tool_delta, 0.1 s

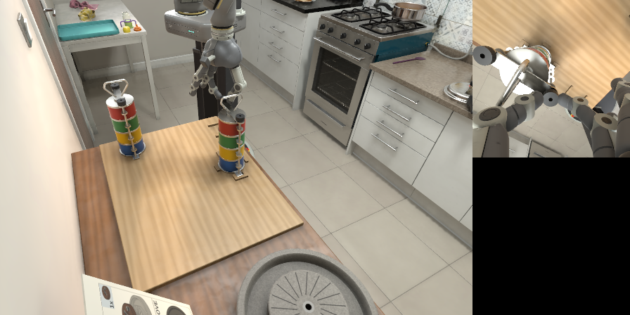R -33 444 830, 1 100 0, -85 0 53, 21, tips 0 -24 175, 30 98 175, 0 20 177, -30 102 174. Base. Camera 701, 1 64 77, 100 -1 0

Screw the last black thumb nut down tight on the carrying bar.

R500500500500500477502t500499500i500503498m500501500r500501500 B500500500
